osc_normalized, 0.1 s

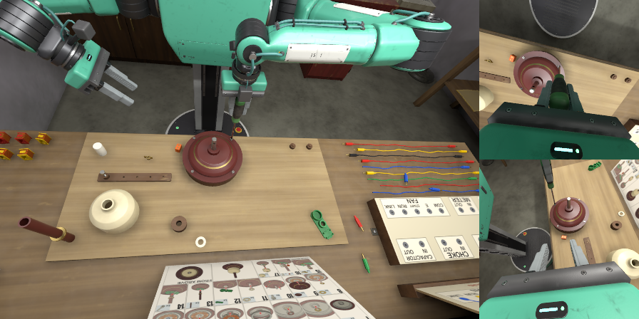R 413 -216 260, 0 67 -74, 100 1 1, 44. L 405 69 211, 0 -1 -100, -7 100 -1, 29. Base. Camera 848 -26 694, -49 16 -86, 6 99 15

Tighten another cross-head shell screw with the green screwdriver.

[0.000, 0.000, 0.000, 0.000, 0.000, 0.000, 0.19, -0.008, 0.005, 0.000, -0.006, -0.007, -0.332, 1.00, 0.000, 0.000, 0.000]
